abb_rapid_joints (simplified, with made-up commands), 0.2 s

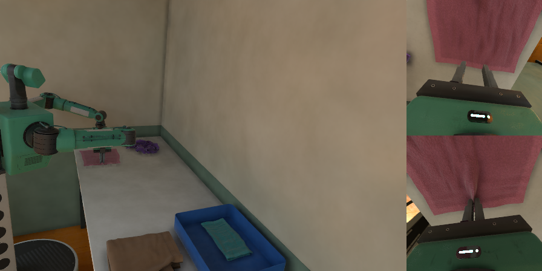R joints 85 12 -103 93 -96 76 18, 534 42 19, 0 0 -100, 90 -43 0, 4. L joints 90 40 -101 92 90 -79 -64, 632 223 67, -1 0 -100, -90 44 1, 40. Torso joints 595. Base. Camera -457 -1585 889, 74 59 -32, 65 -76 11
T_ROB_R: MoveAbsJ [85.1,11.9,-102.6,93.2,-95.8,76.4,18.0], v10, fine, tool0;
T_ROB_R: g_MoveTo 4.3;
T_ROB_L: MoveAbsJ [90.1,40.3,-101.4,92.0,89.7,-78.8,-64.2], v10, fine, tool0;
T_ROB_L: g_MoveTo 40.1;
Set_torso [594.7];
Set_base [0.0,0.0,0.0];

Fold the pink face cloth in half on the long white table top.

T_ROB_R: MoveAbsJ [85.0,11.9,-102.6,93.2,-95.7,76.4,17.9], v10, fine, tool0;
T_ROB_R: g_MoveTo 0.0;
T_ROB_L: MoveAbsJ [89.9,40.4,-101.4,92.1,89.5,-78.6,-64.3], v20, fine, tool0;
Set_base [0.0,0.1,0.0];
